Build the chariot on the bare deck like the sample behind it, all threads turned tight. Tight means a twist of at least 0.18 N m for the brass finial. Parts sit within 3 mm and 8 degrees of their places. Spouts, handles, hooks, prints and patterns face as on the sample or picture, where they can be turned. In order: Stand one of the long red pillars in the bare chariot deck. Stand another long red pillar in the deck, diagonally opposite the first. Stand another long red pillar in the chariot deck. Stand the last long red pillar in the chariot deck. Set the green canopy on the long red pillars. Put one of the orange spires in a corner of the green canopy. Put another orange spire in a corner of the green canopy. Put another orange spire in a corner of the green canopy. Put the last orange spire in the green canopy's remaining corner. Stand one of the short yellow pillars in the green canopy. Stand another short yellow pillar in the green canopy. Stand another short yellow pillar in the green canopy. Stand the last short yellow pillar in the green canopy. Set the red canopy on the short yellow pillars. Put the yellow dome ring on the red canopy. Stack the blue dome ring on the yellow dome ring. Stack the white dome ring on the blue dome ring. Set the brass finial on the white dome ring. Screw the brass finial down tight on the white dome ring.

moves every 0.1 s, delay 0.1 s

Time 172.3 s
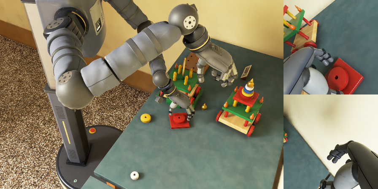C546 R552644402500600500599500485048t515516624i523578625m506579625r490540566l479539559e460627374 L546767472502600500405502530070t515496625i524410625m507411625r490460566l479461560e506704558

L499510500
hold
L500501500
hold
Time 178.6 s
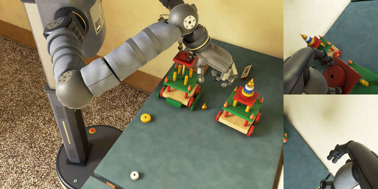C546 R552644402500600500599500485048t515516624i523578625m506579625r490540566l479539559e460627374 L552710516501600498440502580048t515488624i524425625m506425626r489457556l478458551e512670612

L500505500
L499505500
L499505500
hold
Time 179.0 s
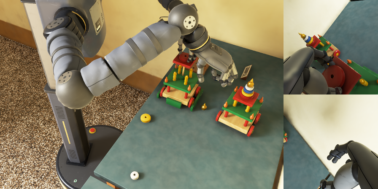C546 R552644402500600500599500485048t515516624i523578625m506579625r490540566l479539559e460627374 L552713516501600498440502580048t515488624i524425625m506425626r489457556l478458551e511671612

hold
hold
L500508501
L500518501
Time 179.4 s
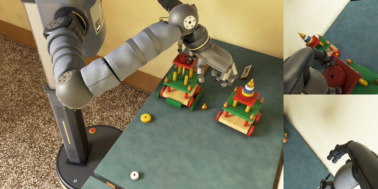C546 R552644402500600500599500485048t515516624i523578625m506579625r490540566l479539559e460627374 L552713516501600498440502580048t515488624i524425625m506425626r489457556l478458551e511671612

L500522500
L500522500e497507499
L500522500e498505499
L500521501
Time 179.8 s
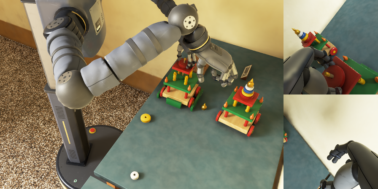C546 R552644402500600500599500485048t515516624i523578625m506579625r490540566l479539559e460627374 L552723516501600498440502580048t515488624i524425625m506425626r489457556l478458551e510675612

L500515501
L500510500t500487499m501508497
L500507500
L500505500
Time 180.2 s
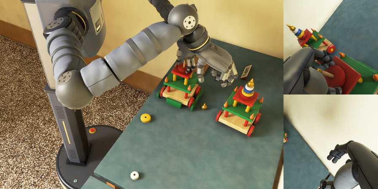C546 R552644402500600500599500485048t515516624i523578625m506579625r490540566l479539559e460627374 L552729516501600498440502580048t515488624i524425625m506425625r489457556l478458551e509677612

Lt500484498i499507499
Lt500482498m500509497
Li499508499
hold
L500500500
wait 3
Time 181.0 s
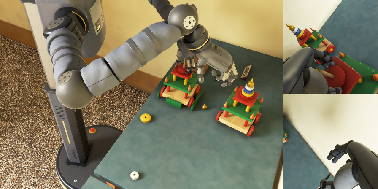C546 R552644402500600500599500485048t515516624i523578625m506579625r490540566l479539559e460627374 L552730516501600498440502580048t515488624i524426625m507426625r489457556l478458551e509677611

L500500500500500500500
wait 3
Lt501483498i499507499m500508498
Lt500492499i500503499m500504499
L500501501t500501500i500499500m500499500
L500502501t500502500i500498500m500498500
Lt500503500i500497500m500497500
Lt500504500i500496500m500497500
Lt500507500i500491500m500491500r500501502l500501502
Lt500507500r500501504
